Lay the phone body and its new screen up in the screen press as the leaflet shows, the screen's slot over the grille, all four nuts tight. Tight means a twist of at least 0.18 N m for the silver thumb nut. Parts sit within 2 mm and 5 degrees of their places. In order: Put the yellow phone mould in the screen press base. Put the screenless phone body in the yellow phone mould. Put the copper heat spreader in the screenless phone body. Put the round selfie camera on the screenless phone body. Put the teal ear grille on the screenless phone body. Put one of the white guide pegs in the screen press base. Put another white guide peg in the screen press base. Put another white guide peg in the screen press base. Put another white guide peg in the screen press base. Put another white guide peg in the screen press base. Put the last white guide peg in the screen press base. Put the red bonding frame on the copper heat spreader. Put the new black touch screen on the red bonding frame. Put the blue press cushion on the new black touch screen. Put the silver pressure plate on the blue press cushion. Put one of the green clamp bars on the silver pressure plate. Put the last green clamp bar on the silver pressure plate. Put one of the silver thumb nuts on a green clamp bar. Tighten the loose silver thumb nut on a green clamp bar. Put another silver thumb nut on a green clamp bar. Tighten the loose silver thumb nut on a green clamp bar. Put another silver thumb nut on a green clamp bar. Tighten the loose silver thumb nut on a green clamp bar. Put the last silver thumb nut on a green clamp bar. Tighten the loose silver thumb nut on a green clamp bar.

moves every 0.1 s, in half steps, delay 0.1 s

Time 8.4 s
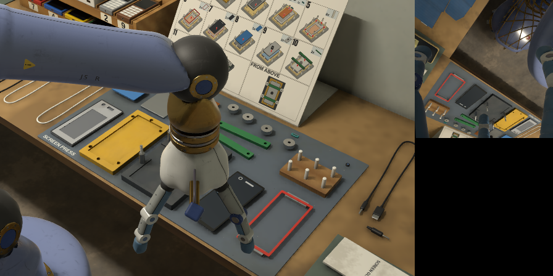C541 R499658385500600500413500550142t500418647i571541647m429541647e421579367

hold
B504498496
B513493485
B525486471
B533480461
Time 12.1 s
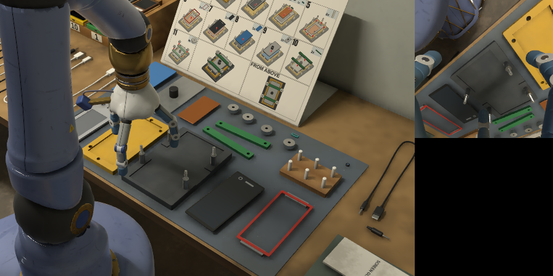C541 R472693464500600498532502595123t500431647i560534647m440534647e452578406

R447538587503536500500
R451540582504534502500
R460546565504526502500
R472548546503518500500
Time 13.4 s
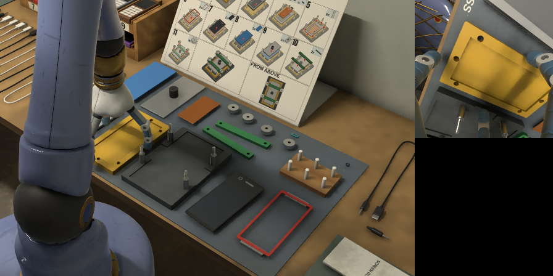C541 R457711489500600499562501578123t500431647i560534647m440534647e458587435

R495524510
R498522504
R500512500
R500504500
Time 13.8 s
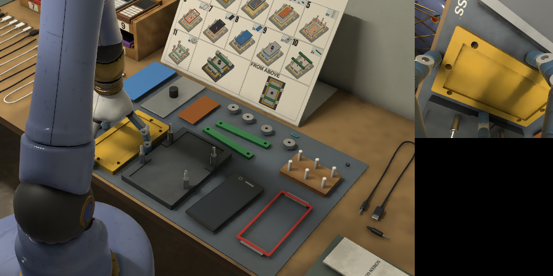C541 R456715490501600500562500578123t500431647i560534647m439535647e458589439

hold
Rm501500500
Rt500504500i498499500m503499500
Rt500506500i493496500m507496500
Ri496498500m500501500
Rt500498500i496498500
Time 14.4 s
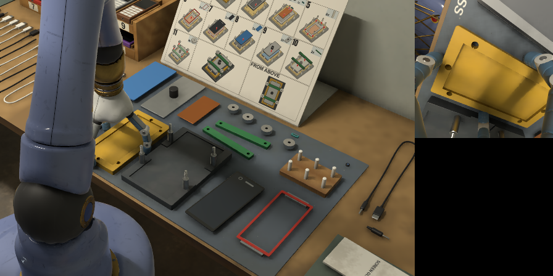C541 R456715490501600500562500578119t500433646i558533647m440534646e458589439

Rt500505501i491495501m511494501
Rt500522501i472484499m532482500
Rt500537497i455474490m549472491
Rt500540495i450472486m553471488
Ri449476486m553475487
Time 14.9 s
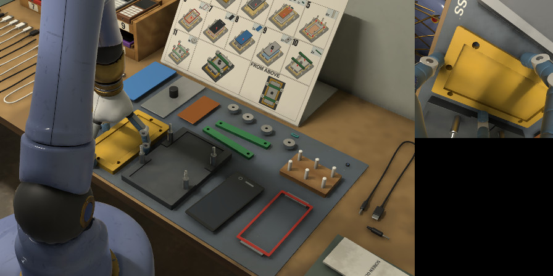C541 R456715490500600500562500578109t500439647i554528647m443529647e458589439

Rt500527496i447481486m554479487
Rt500516498i453489491m549487491
Rt500507500i460496495m542493495
Rt500498500i469502498m533499498
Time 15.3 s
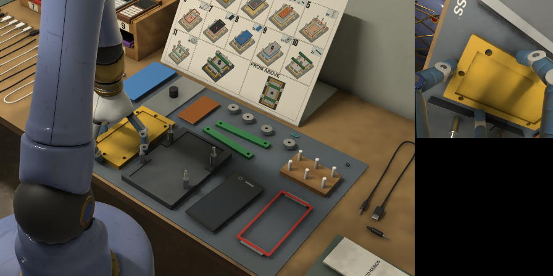C541 R456715490501600500562500578096t500453647i554522647m443525647e458589439

Rt500489500i478507500m523505500
Rt500484500i484507501m517505501
Rt500490500i496502500m506501500
R503498503t500497499i496503499m506501499
Ri494502499m508500499
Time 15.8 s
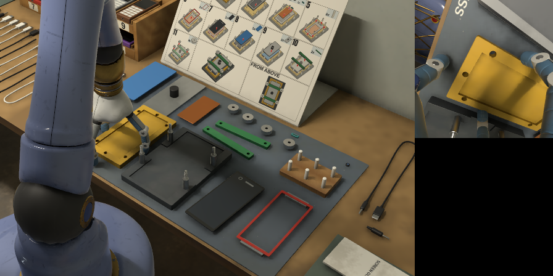C541 R456715490500600500562500578110t500439648i556528647m443530647e458589439

Rm509500500
Ri492502500m509500500
Ri490502501m510500501
R500492500m511500501
R500478500i488502501m512499501
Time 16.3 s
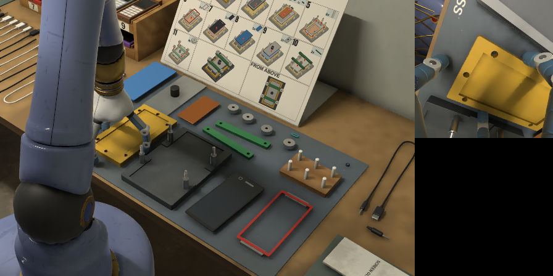C541 R456715490500600500562500578110t500440647i557530646m443531646e458589439

R500456500m513499501
R501434499i487501501m514498501
R510422493i486499501
R525422482i485498501m515497501
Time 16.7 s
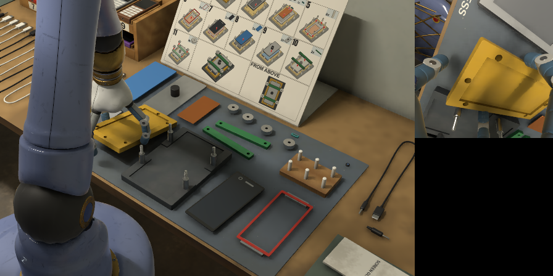C541 R456707490500600500562500578111t500440647i557533646m444532646e457586433

R545434469i484497501m516497501
R567452454i483497501m517497501
R578464446i482496500
R583470442499504499500i479499500m513496500
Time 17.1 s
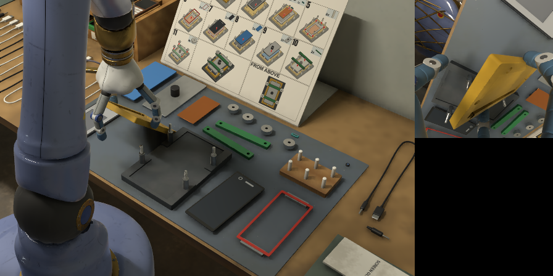C541 R465693485500600501562499579109t500440647i558530646m448532646e456581420

R578480446i499500500m495500500
R565496453i509501501m490501500
R541506470i511501501m490501500
Ri508500500
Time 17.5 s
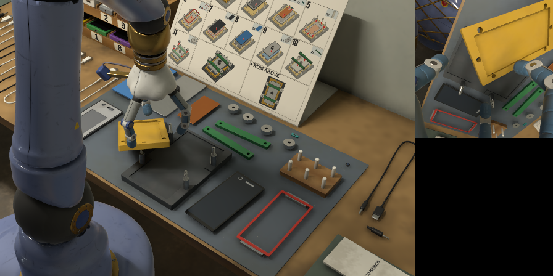C541 R480689473500600501563499578096t500440647i544530647m454529647e456579411

hold
R500500500500500500500t500502500i501500500m500500499
R500500503499494501500t500496500i504503500m495503500
R497500508494486500500t500490500i509505500m491506500
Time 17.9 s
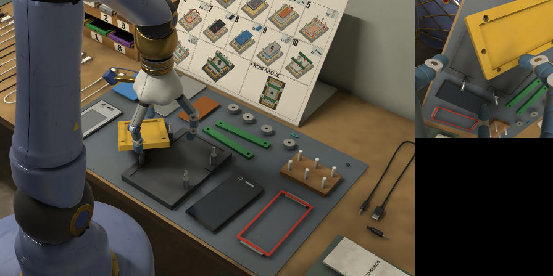C541 R482690472500600500563500578103t500440647i551530647m449529647e456579411

R494502517490474498500t500486500i513507499m487508500
R489504524486462500500t500488500i511506500m489506500
R489504529484452501500t500492500
R488504531481448504500i503502500
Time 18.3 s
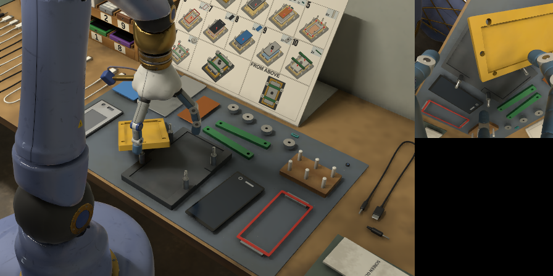C541 R482690474501600496552503585127t500428647i562536647m438536647e458580416

R488504531480448505500t500499500
R486504532480448505500
R489504532481450506500
R488504531481450509500
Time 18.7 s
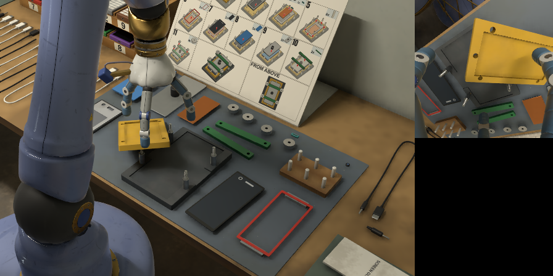C541 R479691481502598480512519597138t500423647i566538647m433538647e463584427

R488506531480450511500
R488508531478452512500
R489512524481456512500
R491520517484462512500
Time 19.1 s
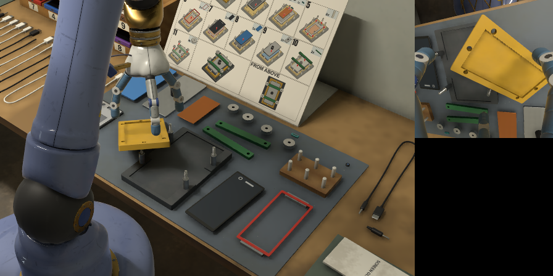C541 R476692487505594467475533591138t500423647i566538647m433538647e466590438

R494524505490474510500
R499526499494486505500
R500518494
hold
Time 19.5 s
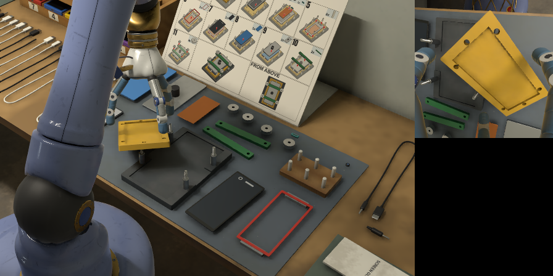C541 R475696489505591460455538581138t500423647i566538647m433538647e469596445

hold
R500502500
R502508496
R500514492
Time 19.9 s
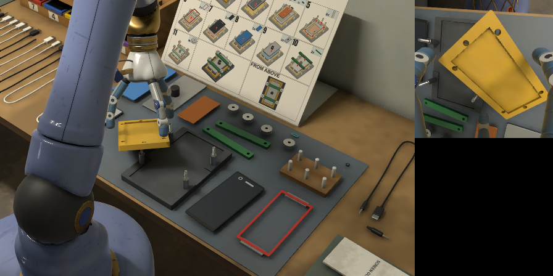C541 R475698488506591460455538581138t500423647i566538647m433538647e469596445

R502518490
R500520492
R502518493
R502512493
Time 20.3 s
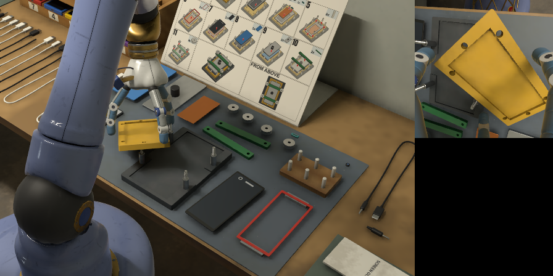C541 R475701487506591460455538581138t500423647i566538647m433538647e469596446

R502506496
hold
hold
hold
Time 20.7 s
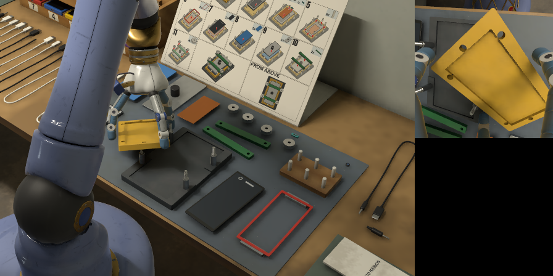C541 R476703486506591460455538581138t500423647i566538647m433538647e470597446

Rt500506500i496497500m505498500
Rt500512500i491495500m509495500
Rt500511500i490494500m510494500
Rt500499500i498499500m502499500
Rt500503502i490494503m510495503
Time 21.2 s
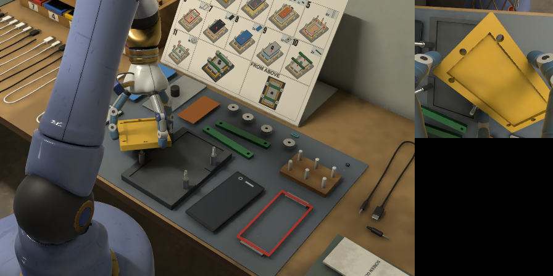C541 R476703486506591460455538581121t500432647i560535646m440534647e470597446

Rt500513503i478487503m522488503
R499500499t500522502i469482501m531483501
Ri469483500m530486500
Ri469484499m529490499
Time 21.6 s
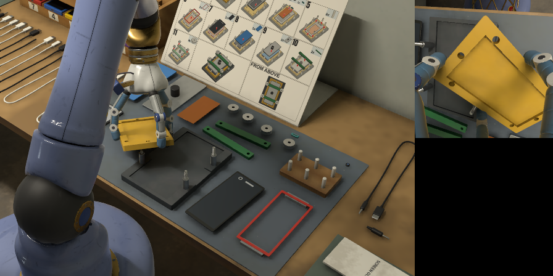C541 R475703486506592460455538581113t500437649i558532648m443528649e469596446

hold
Ri469485499m530491499
hold
Rm531492499
R501498501
R501490504
R498482507
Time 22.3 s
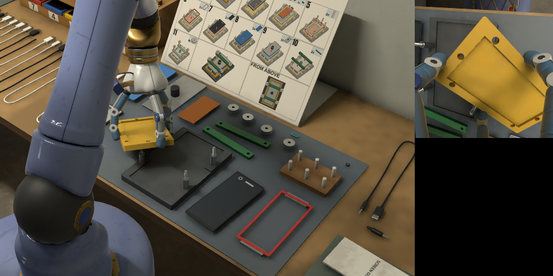C541 R475703486506592460455538581112t500438649i558532648m444529649e469596446

R498474507t500513500i467487499m531492498
R498474504t500509500i466488499m531492498
R498478504i465489499m531492498
R500484503i465490499
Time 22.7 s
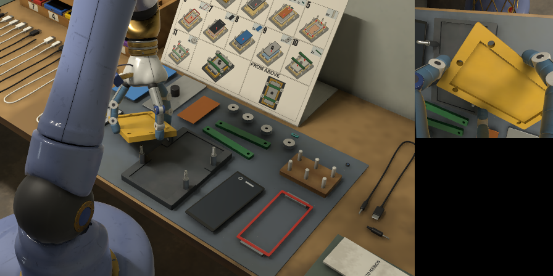C541 R475698487506591460455538581107t500443649i558530648m445529649e469595445

R500490503m532493498
Ri464490498
R500498500t500507500
Ri465491499
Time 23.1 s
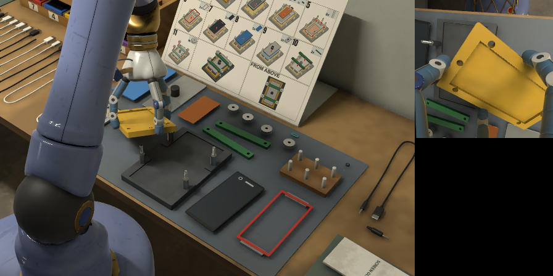C541 R475696488506591460455538581107t500443649i558530648m445529649e468595444

Rt500506500m533493498
Ri464492499
R499500499
Rt500505500
Rm534494497
Ri463492498
Rt501504500
R501498499501502499500
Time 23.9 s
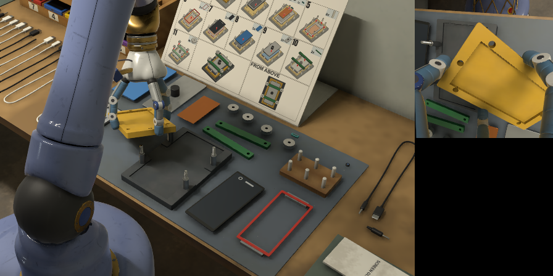C541 R475697487506591460455538581107t500443649i557531648m445529649e468595444

R502492493509508497500i464493498
R500488486516516496500t501503500m535495497
R502486479520520495500
R502490479521524496500t501502500
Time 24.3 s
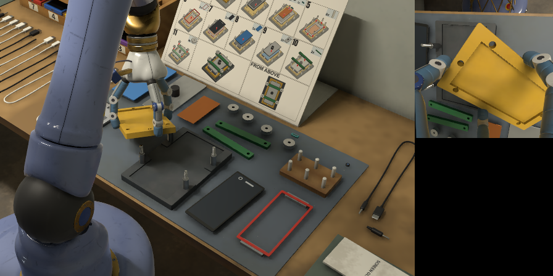C541 R475696487505593463459536584107t500443649i557532648m445530649e467592440

R504494477523526495500i464494499m534495498
R504496477523526495500m534496498
R504498477523524498500t501501500
R504500477523526501500t501501500i463493498m535496497
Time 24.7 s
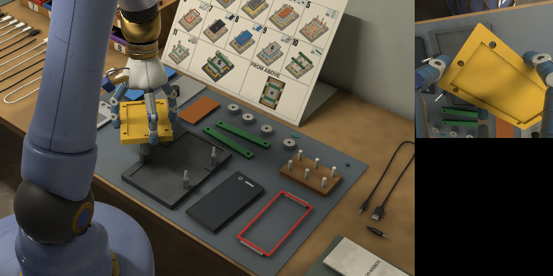C541 R476695482504598479478521595107t500443649i557532648m445530649e464586429

R504500477523526501500t501501500i463494498
R504500477521524499500t501501500
R502500482517520501500t501501500i463495498m534496498
R502498487514516500500t501500500
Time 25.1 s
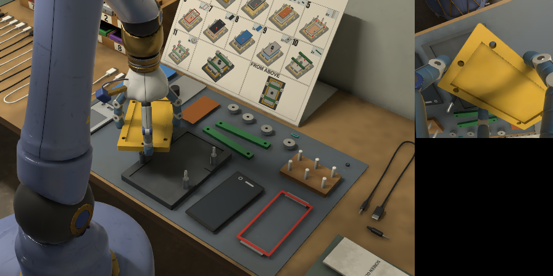C541 R476695478502600495496505600108t500443649i557532648m445530649e460581419

R502498493t501500500
Rt501501500
Rt500510500i471484499m527486499
hold
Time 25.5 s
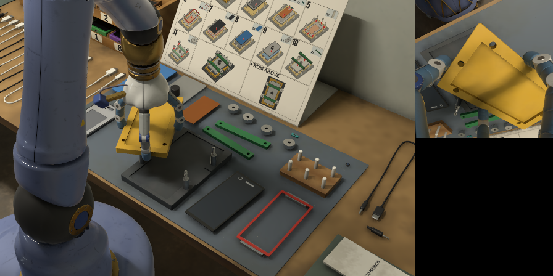C541 R476695476502600501503499600108t500443649i557532648m445530649e458580416

R500498500501502501500
R503498494501508501500i471488500m528490499
R509498489501516499500i471489500
R516500482501526499500t500511500i471490500
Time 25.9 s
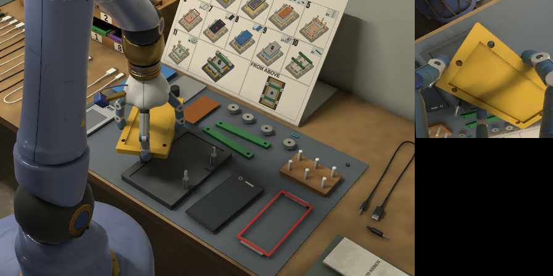C541 R477695476501600501505499600107t500443649i557529648m444528649e458580415

R521500478501534499500
R522500474503538500500
R519500474503540500500
R521500475501538499500m529491499
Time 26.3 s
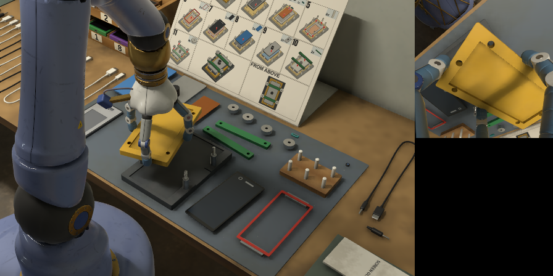C541 R480696471502600502527498596107t500443649i557529648m444528649e458579413

R521504478500534500500i470490499
R513510485500524500500
R507514490501514499500i470491499
Rm529492499
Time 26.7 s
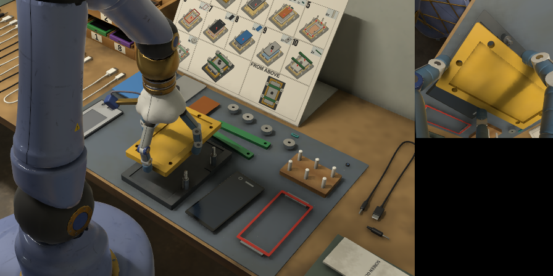C541 R484697467502600502550497587107t500443649i557530648m444528649e458579411

hold
hold
R501512501
R501526504500500500500
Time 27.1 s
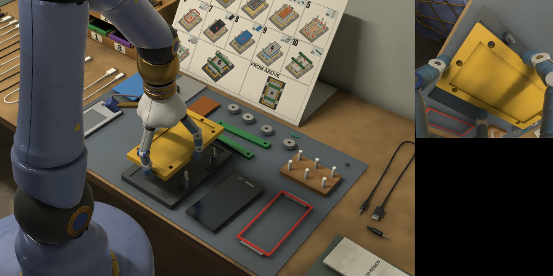C541 R484698466503600502552497586107t500443649i557530648m444528649e458579412

R501538504
R501542504t500510500
R503540503499500499500i469491499
R503532500
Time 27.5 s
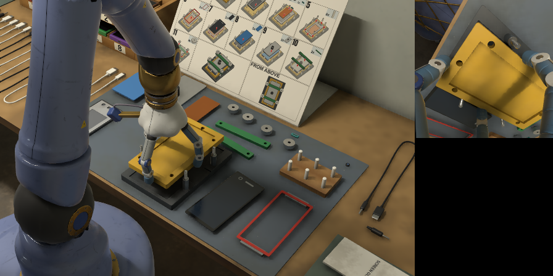C541 R485706467503600502552497586107t500443649i557530648m444528649e462581418

R503522500m530492498
R501514499
R496506498
R493500498
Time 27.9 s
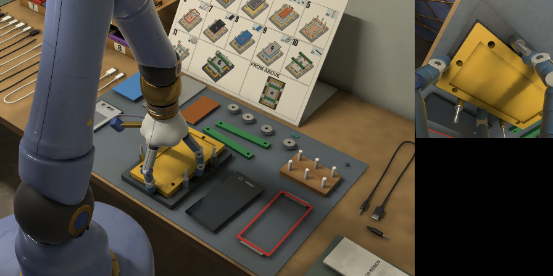C541 R485711467503600501552498586107t500443649i557530648m444528649e465583422

R492500497t500509500
R493500498
R494500500m532492498
R497502500501500501500
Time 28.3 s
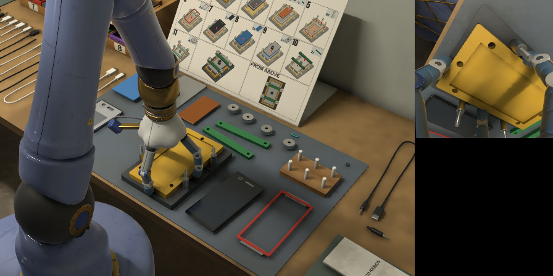C541 R484711467503600501552498586107t500444649i556531648m444529648e464583422

hold
R500504500501500501500
R501504501501500501500
R503502500
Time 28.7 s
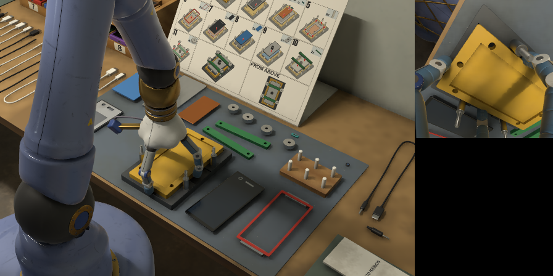C541 R484712467502600501552498586107t500444649i556531648m443529648e465583422

R503502500m533492498
hold
Rt500507500
hold
Rt500505501i478491500m525493500
Rt500502500i492498501m508498501
R500502500t500499500i500501500m499500500
Ri501501500m499501500
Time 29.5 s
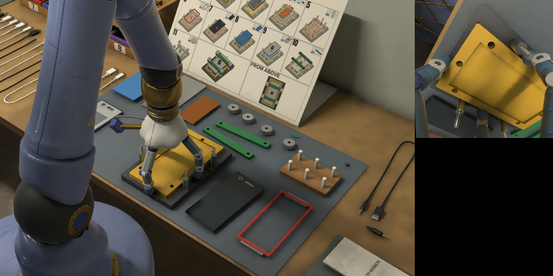C541 R485712467501600501552499585108t500443649i557531648m443529648e465583422

Rt500498500i501501500m499501500
Rt500497500i501501500m499502500
Rt500491500i505504500m495504500
Rt500484498i507505499m493507499
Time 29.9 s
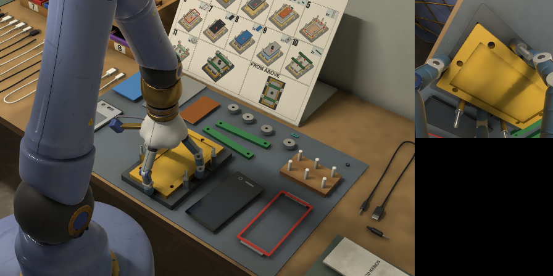C541 R485712467501600501552499585112t500442649i559532648m441530648e465583422

Rt500483497i505505499
R500500500500500500500t500491498i502502499m499503499
Rt500499499i499500499m501501499
R500488500m502500499
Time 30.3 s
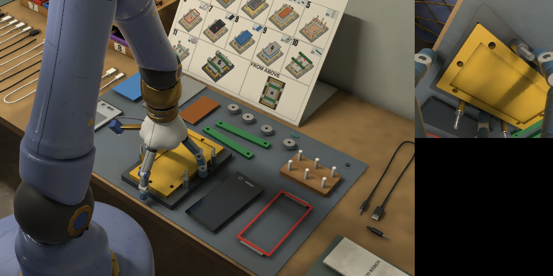C541 R485712467501600501552498585134t500424646i565537647m436536647e465583423

R500476500t500502500
R500472500
R500478500
R500488500
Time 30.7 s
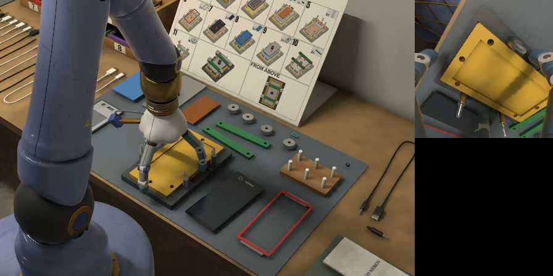C541 R485708467501600501552498585130t500427646i564536647m437536647e464582420

hold
hold
hold
R500484500t500505500i495498500m505497500
R497468503t500511500i490495500m510494500
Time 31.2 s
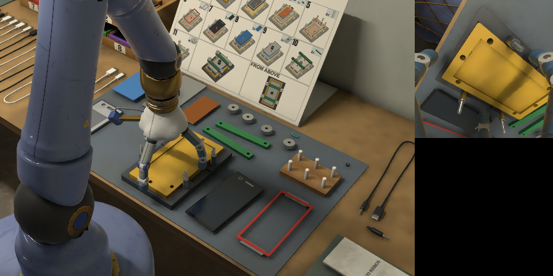C541 R485707467501600501552498585130t500427646i564536647m437536647e463581419

R484458512t500511500i490495500m511494500
R468456524499502501500t500508500i490494500m511494500
R446470539497506503500t500505500i491495500m505498500
R430488554497508503500t500505500i496498500m505497500
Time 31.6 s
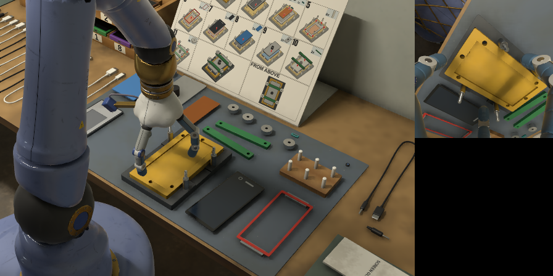C541 R481699470501600501552499585105t500439646i553530647m449530646e459580414

R419500562497506503500t500506500i496498500
R414504564497506503500t500500501i494496500m507496500
R413504565498508504500t500512500i477487497m522487497
R413504565498508504500t500502500i500499500m499500500
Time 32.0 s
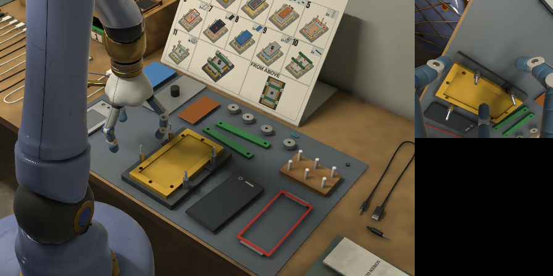C541 R465698482500600498557501582092t500444647i546527647m454526646e458582422

R411504566498508504500t500501499i506504500m494504500
R413504565498506504500t500497500
R417510564497506503500i505503500
R424518557499506501500m498501500
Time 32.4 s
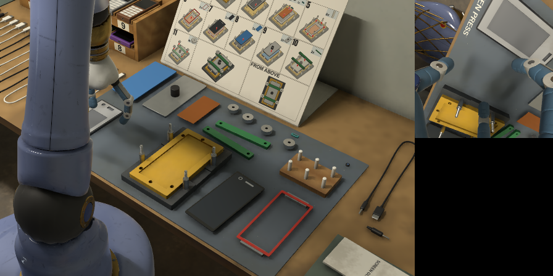C541 R449698494498600496561504579085t500447646i543525647m457525646e455586434

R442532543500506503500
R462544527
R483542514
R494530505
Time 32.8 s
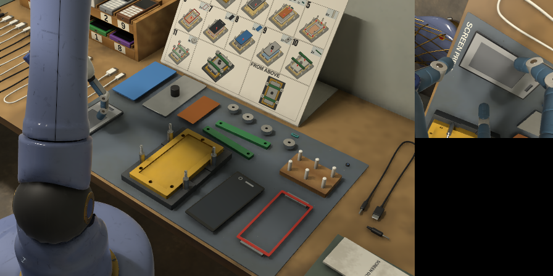C541 R434705505497600494564506576090t500447647i546526647m454527646e452593446

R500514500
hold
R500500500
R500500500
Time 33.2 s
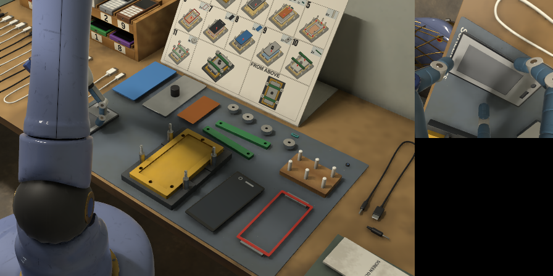C541 R433709506497600495564506577090t500447647i546526647m454527646e452595448

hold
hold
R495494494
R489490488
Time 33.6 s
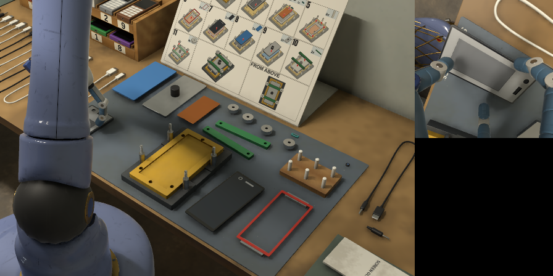C541 R433709506496600495564506577090t500447647i546526647m454527646e452595448

R482490484
R481496482
R485504487
R493510493
